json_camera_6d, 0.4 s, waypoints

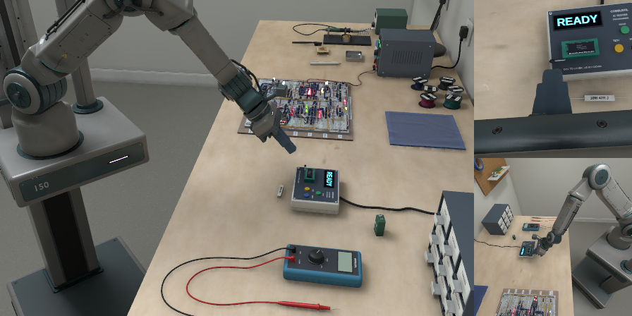R 139 -27 1276, 65 69 32, -18 54 -82, 0. Camera 771, -2 -84 -54
{"arm": {"position": [0.139, -0.027, 1.276], "rotation": [0.742, -0.472, -0.476, -0.180, 0.544, -0.820], "gripper": 0.000}}

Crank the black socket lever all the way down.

{"arm": {"position": [0.120, -0.056, 1.261], "rotation": [0.714, -0.502, -0.488, -0.180, 0.542, -0.821], "gripper": 0.035}}
